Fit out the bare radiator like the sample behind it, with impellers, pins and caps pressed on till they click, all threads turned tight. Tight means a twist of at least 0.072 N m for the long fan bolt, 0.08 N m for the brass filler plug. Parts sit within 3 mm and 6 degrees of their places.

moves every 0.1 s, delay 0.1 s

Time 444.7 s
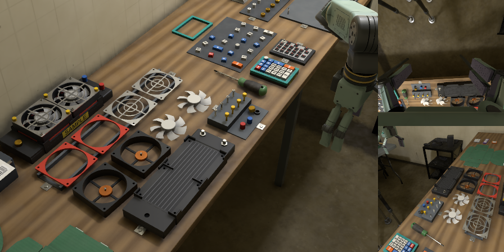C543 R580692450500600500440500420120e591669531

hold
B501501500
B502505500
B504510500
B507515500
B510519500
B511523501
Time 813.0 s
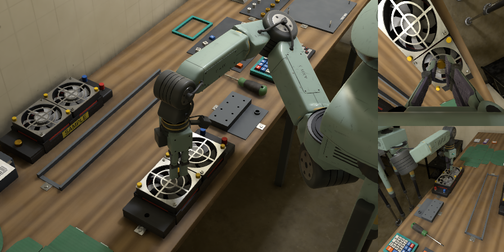C543 R484733455500600501544500410018e543679522

R467500458499485500500e444514477
R469501461500486500500e448517476
R477504471500490501500
R486505481500493501500
R494505492
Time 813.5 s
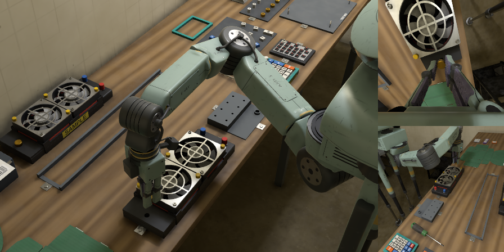C543 R471734437500600500562500422018e521684511

R498505498
hold
hold
hold
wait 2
R500506501500491500500
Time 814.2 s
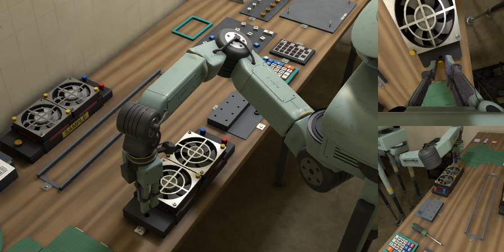C543 R470735437500600500563500422018e520684511

R500513501500484500500
R500518501500487500500
R500517500
R500513500
R500509500
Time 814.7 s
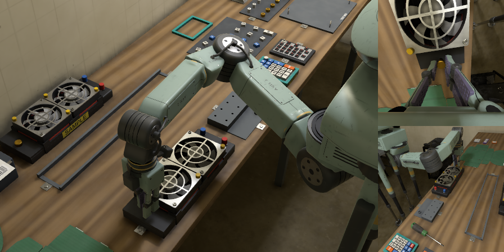C543 R470742437500600500574500433018e519689512

R500506500
R500505500
R500503500
R500502501500504500500
R501501500500525500500
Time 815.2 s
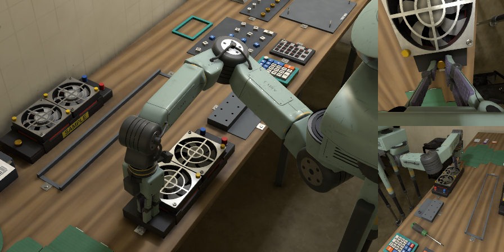C543 R470745437500600500574500432018e519690512

R500501500500547500500
R500501500500559500500
R500501500500563500500
R500501500500561500500
R500501500500561500500e502493499
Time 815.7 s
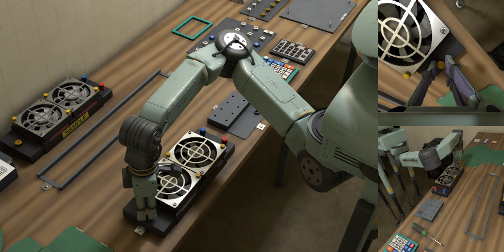C543 R470745437500600500493500400018e521682511

R500501500500562500500
R500501500499562500500e502495500
R500501500500562500500e500502501
R500501500500562500500
R500501500499562501500e500504501
